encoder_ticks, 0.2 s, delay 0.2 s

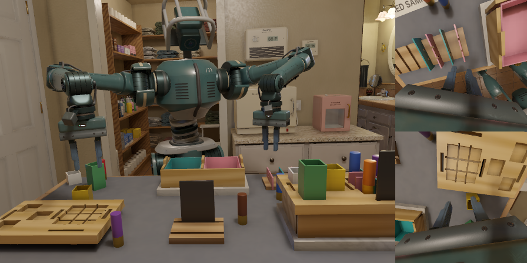R joints 108 65 -112 83 -81 85 19, 486 -437 152, 0 2 -100, -5 -100 -2, 45. L joints 107 32 -114 98 -77 74 8, 471 134 125, 0 0 -100, -80 -61 0, 22. Torso joints 437. Base. Camera 1280 -406 365, -93 32 -18, 34 94 -4
3279,2789,771,2990,1127,3016,2261,45,3263,2411,751,3158,1170,2888,2141,22,437,0,0,2048

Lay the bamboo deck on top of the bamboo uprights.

3174,2695,775,2693,1172,2962,2243,45,3247,2401,730,3040,1194,2883,2223,22,438,0,0,2048
